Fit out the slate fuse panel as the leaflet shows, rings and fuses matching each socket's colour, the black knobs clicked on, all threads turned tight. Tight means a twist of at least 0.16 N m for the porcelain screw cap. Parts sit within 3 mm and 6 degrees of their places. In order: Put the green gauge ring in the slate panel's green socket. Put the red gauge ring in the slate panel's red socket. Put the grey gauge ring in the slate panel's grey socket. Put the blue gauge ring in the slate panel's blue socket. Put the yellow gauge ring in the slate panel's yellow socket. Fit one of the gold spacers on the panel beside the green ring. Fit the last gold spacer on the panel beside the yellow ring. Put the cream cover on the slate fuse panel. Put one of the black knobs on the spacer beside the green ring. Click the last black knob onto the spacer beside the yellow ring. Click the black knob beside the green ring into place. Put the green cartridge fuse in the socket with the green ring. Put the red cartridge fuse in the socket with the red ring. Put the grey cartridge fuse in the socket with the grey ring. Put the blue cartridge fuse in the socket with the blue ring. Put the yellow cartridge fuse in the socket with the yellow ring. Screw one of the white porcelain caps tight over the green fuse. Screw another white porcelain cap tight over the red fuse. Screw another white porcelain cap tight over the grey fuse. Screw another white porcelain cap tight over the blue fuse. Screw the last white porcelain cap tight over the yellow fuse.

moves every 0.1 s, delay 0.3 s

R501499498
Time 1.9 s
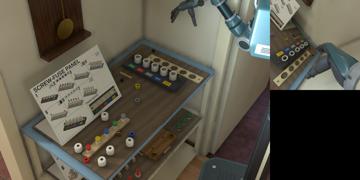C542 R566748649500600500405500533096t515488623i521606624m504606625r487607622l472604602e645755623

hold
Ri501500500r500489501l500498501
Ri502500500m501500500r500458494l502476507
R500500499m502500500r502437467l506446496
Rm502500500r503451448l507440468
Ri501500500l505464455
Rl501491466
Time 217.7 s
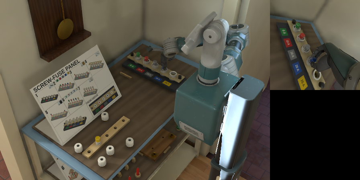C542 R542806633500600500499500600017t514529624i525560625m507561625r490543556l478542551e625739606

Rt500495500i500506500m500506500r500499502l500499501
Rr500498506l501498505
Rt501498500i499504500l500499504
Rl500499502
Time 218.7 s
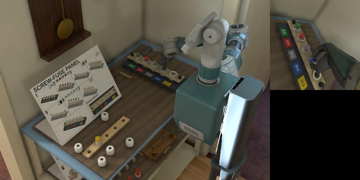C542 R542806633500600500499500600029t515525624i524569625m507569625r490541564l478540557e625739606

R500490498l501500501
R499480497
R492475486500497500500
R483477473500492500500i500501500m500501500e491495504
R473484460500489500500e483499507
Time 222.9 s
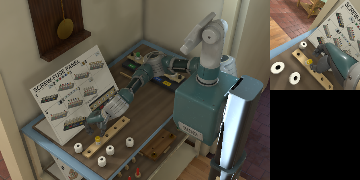C542 R461806513500600500407500536034t515522624i524571625m507572625r490541566l479540559e528757577

R504513497
R504518497
R502517499
R501511499
hold
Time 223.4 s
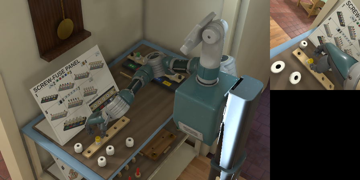C542 R462809512500600500407500536034t515522624i524571625m507572625r490541566l479540559e529760576

hold
hold
Rt500504500i500496500m500495500
hold
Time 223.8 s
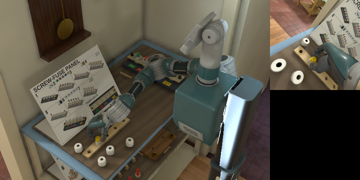C542 R462813512500600500407500536034t515522624i524571625m507572625r490541566l479540559e530761576

Rt500504500i500496500m500495500
Rt500503500i500496500m500495500
Rt500503500i500496500m500495500
Rt500503500i500496500m500495500
Rt500504500i500496500m500495500
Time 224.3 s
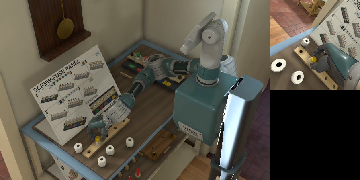C542 R462813512500600500407500536025t515527624i524567625m507566625r490541566l479540559e530761576

Ri500496500m500495500
Rt500499500i500495500m499500500
Rt500503499i500499500m499498499
Rt501511497i499497498m500495497r500500498l500500499
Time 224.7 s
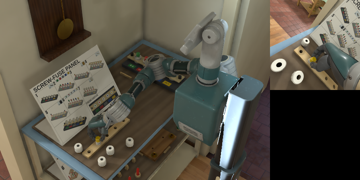C542 R462813512500600500407500536017t515529624i524562625m507561626r490541566l479540559e530761576

Rt501514496i499496498m500493497r500500497l500500497
Rt501512497
Rr500500497l501500498
Ri499495498r500500497l501501498
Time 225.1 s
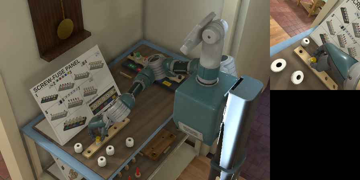C542 R462813512500600500407500536015t515530624i524561625m506560625r490541565l479540558e530761576

Rl500501498
Rr500500497l500500498
R500498499i499495499l500500498
R500490499r500501497l500501498
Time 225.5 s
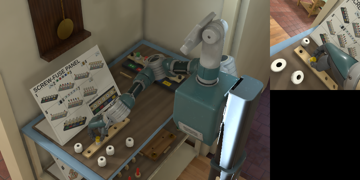C542 R462813512500600500407500536015t515531624i524561625m506560625r490541560l479541554e530761576

R501480501e497488504
R507473507500497500500e502483513
R514471516500493500500r499501499l500501499
R525476528500487500500
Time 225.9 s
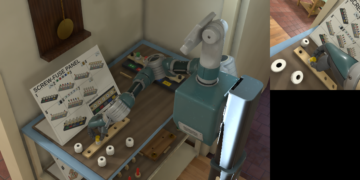C542 R462808513500600500406500535015t515531624i524561625m506560625r491541557l479541552e529759576

R533482537500483500500t500512497i499494498r499501499
R537488543500481500500t500513496r500501499e553483550
R538491544500481500500t501514496i499493498m500493497e559481546
R538493543500480499500t501516495i499492498m499492497
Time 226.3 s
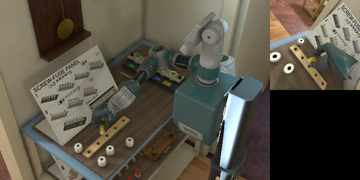C542 R473799525500600500402500517015t515531624i524561625m506560625r490542556l478542551e539753590

R538494543500480499500
R537494543500480500500
R537495543500481500500
R537495543500480500500e569478513
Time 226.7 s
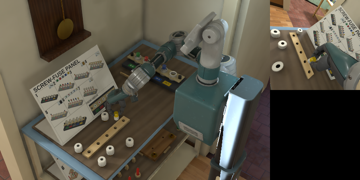C542 R486797541500600500400500493014t515531624i524561625m506559625r490543556l478542551e564746607

R537495543500480499500e567476508
R537495543500480499500e563480502
R537495543500480500500e557487496
R537494543500480500500e552491493
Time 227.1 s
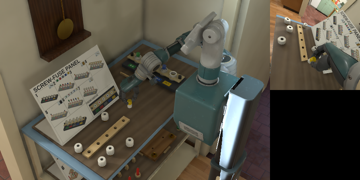C542 R503794561500600500407500464014t515531624i524561626m505559625r490543556l478542551e592738613

R537494543500480500500e544494491
R537494543500480499500e537494491
R537495543500480499500
R537495543500479499500
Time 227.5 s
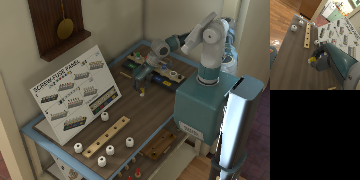C542 R517792579499600500420500440014t515531624i524561626m505559625r490543556l478542551e613733611

R538495543500479499500
R538495543500479499500
R538495543500480499500
R537497543500480499500
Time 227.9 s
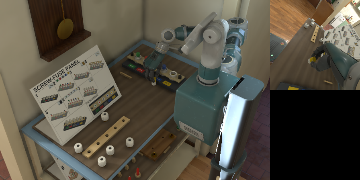C542 R530791595499600500436500423014t515531624i524561626m505559625r490543556l478542551e624732607

R537499543501480499500
R536505541501480499500
R532511537501482499500e492500504
R522517525500488498500
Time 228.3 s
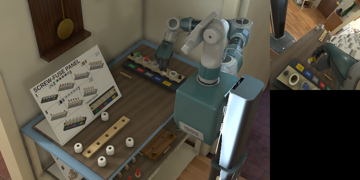C542 R545789613499600500459499409014t515531624i524561626m505559625r490543556l478542551e627732606

R510520512501494498500i498491497
R503515502501497498500
hold
R500500498
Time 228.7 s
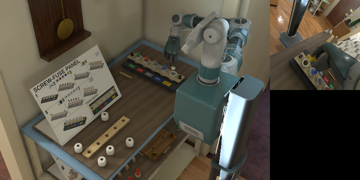C542 R554796624499600500476500403014t515531624i524561626m505559625r490543556l478542551e625732607

hold
hold
hold
hold
hold
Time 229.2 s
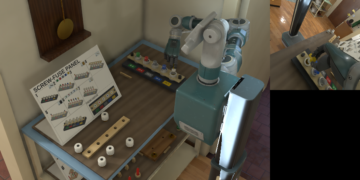C542 R554797624500600500477500403014t515531624i524561626m505559625r490543556l478542551e624733607

hold
R500499498
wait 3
R499505498
R499512497
R499516497
R500515498
R500513499
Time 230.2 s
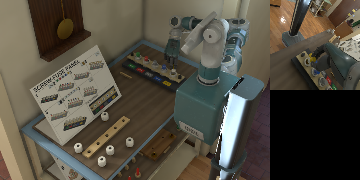C542 R554799624500600500477500403014t515531624i523561626m505559625r490543556l478542551e624733607

R501511499
hold
R500502498
hold
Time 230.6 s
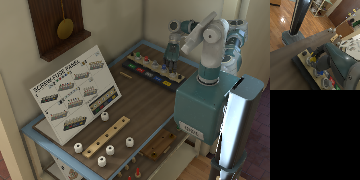C542 R554806624500600500477500403014t515531624i523561626m505559625r490543556l478542551e623735608

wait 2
Rt500508498i499495498m500497499
Rt499500500i500499500m500499500
Rt500499500i500501500m500501500
Rt500499500i500502500m500502500
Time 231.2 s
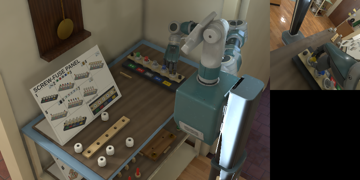C542 R554806624500600500477500403014t515531624i523561625m505559626r490543556l478542551e623735608

Rt500499500i500503500m500502500
Rt500498500i500503500m500503500
Rt500495500i500506500m500507500r500500503l500498502
Rr500499503l500499503
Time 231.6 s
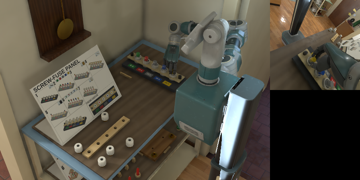C542 R554806624500600500477500403019t514529624i524564626m505562626r490543556l478542551e623735608

Rt501498500m501505500r500498507l501498505
Rl500499503
Rr500500504l500500503
Rr500500502l500500502
